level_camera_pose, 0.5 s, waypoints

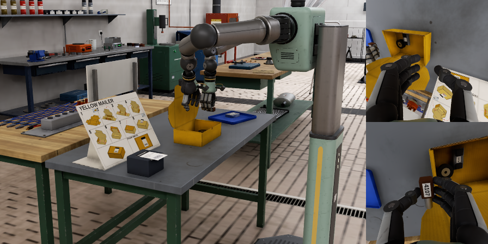R 149 516 2401, 1 100 0, -56 0 -83, 23, tips 0 -20 144, 23 20 146, 0 20 147, -23 17 145. L 33 435 2077, 4 91 40, -49 37 -79, 30, tips 0 25 145, 23 -22 146, 0 -23 147, -23 -23 147. Base. Camera 661, 0 24 97, 100 0 0
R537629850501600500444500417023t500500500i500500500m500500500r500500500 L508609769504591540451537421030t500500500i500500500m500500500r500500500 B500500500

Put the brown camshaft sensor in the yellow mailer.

R516631823500600500450500413008t500509497i500494499m500491497r500496499
